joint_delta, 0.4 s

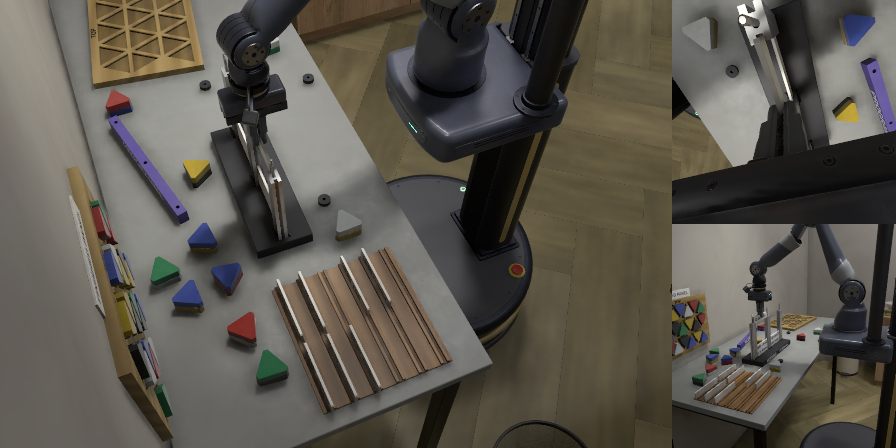R joints -8 35 91 0 54 99, 492 65 234, 0 0 -100, 100 -1 0, 4. Torso joints 587. Base. Camera 676 913 1167, -21 -53 -82, -93 38 -1

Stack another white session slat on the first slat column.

R501579511502419497496 B500500500
